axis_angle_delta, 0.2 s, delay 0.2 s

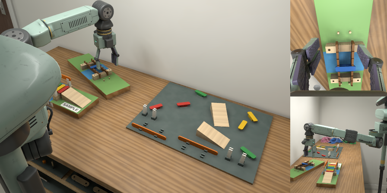R 812 128 109, 1 1 -100, -86 51 -1, 72. Base. Camera -66 -453 693, 74 32 -60, 41 -91 2

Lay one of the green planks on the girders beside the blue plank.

position: -2.8 -10.2 -0.4; rotation: -0.01 0.03 -1.00 11.4
base: 0.0 0.0 0.0
